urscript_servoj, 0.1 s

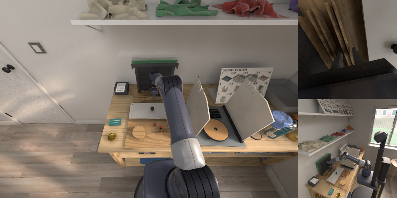R joints -10 76 38 0 66 -82, 694 109 48, 0 0 -100, -100 -3 0, 32. Torso joints 583. Base. Head 0 49. Camera 20 154 786, 66 0 -75, 0 -100 0
servoj([-0.1705, 1.3284, 0.6553, -0.0025, 1.1581, -1.4253])
rq_move(181)
set_torso([0.583])
set_base([0.000, 0.000, 0.0000])
set_head([0.0014, 0.8495])

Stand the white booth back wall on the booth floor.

servoj([-0.1717, 1.3494, 0.6500, -0.0025, 1.1406, -1.4240])
set_base([0.000, 0.000, -0.0002])
